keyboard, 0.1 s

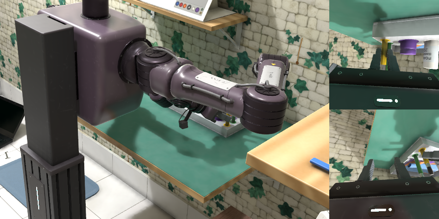R 362 731 1305, 18 86 47, -94 0 35, 47. L 251 781 1409, 78 53 33, -39 -1 92, 14. Base. Camera 852, 2 48 88, 100 -5 0

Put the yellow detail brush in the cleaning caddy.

L> z11
